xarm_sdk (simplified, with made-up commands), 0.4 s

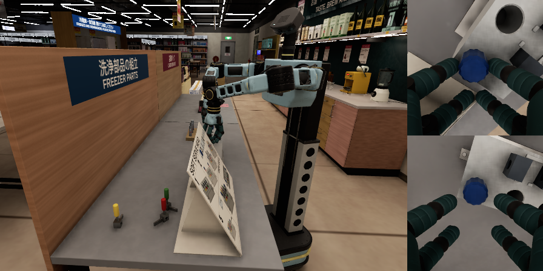R 458 -73 1003, 0 0 -100, -3 100 0, 34, tips 18 -25 131, 19 26 131, -19 25 131, -19 -25 131. L 492 131 978, 0 0 -100, -95 -32 0, 25, tips 19 19 131, 19 -22 131, -19 -9 131, -19 9 131. Base. Camera 806 1121 1375, -25 -91 -34, -97 26 2
right.set_servo_cartesian([458.1, -73.0, 1003.5, 179.8, 0.2, -178.5])
right.set_gripper_position(259)
right.move_thumb(18.3, -24.6, 130.9)
right.move_index(18.6, 25.6, 131.2)
right.move_middle(-18.6, 25.0, 131.2)
right.move_ring(-18.6, -24.6, 131.3)
left.set_servo_cartesian([491.5, 130.6, 977.5, 179.9, -0.3, -71.4])
left.set_gripper_position(191)
left.move_thumb(18.8, 18.9, 131.5)
left.move_index(18.6, -22.3, 131.2)
left.move_middle(-18.6, -8.6, 131.3)
left.move_ring(-18.6, 8.6, 131.0)
base.move(0.0, 0.0, 0.0)

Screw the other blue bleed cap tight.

right.set_gripper_position(256)
right.move_thumb(18.3, -24.4, 131.4)
right.move_index(18.6, 25.3, 131.2)
right.move_middle(-18.6, 24.5, 131.1)
right.move_ring(-18.6, -24.7, 131.2)
left.set_servo_cartesian([494.2, 131.9, 977.1, 180.0, -0.3, -79.5])
left.set_gripper_position(39)
left.move_thumb(18.8, -5.0, 119.5)
left.move_index(18.6, 12.2, 113.1)
left.move_middle(-18.6, 23.2, 108.5)
left.move_ring(-18.6, -23.2, 109.3)
base.move(0.0, 0.1, 0.0)
